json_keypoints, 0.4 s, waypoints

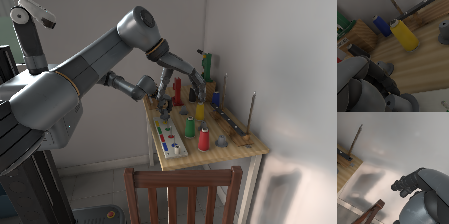R 514 -208 386, 1 1 -100, 100 0 1, 96, tips 17 -13 122, 29 106 123, 6 107 125, -18 107 121. L 518 261 87, 0 6 -100, -83 -56 -4, 23, tips 17 -25 123, 25 -64 124, 6 -65 124, -14 -43 56. Base. Camera 411 -766 628, 11 88 -47, 99 -13 -2
{"right": {"points": [513.3, -208.7, 505.6, 455.9, -208.1, 385.2, 571.9, -208.0, 385.9], "thumb": [16.9, -12.7, 121.9], "index": [29.1, 106.0, 123.5], "middle": [5.6, 107.0, 124.6], "ring": [-18.0, 106.8, 121.1]}, "left": {"points": [518.2, 252.9, 207.0, 500.3, 248.5, 86.4, 535.9, 272.6, 88.0], "thumb": [17.1, -25.1, 123.4], "index": [25.1, -64.4, 124.1], "middle": [5.6, -64.9, 124.4], "ring": [-13.6, -43.2, 55.9]}, "base": [0.0, 0.0, 0.000]}

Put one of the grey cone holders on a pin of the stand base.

{"right": {"points": [513.9, -208.8, 505.3, 456.4, -208.2, 385.0, 572.4, -208.2, 385.6]}, "left": {"points": [518.4, 253.2, 170.4, 506.9, 252.9, 50.2, 530.1, 268.6, 51.2], "thumb": [17.2, -34.6, 121.4], "index": [25.1, -61.4, 123.3], "middle": [5.6, -58.0, 122.5], "ring": [-13.5, -43.2, 55.9]}}
